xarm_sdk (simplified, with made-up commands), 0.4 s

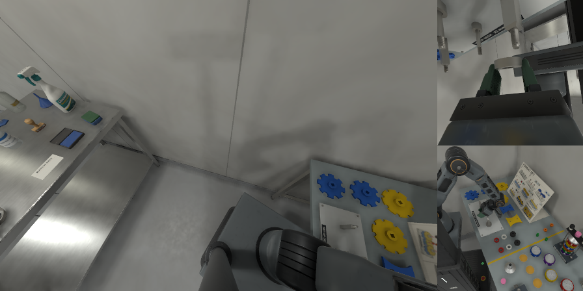R 151 -247 974, 11 70 -70, -99 16 0, 40. Base. Camera -3 204 1600, 43 28 -86, 55 -84 0
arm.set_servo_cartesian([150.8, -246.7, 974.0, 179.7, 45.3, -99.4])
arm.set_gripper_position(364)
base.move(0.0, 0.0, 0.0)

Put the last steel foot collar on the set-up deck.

arm.set_servo_cartesian([251.1, -238.1, 986.6, 180.4, 45.1, -82.8])
arm.set_gripper_position(273)
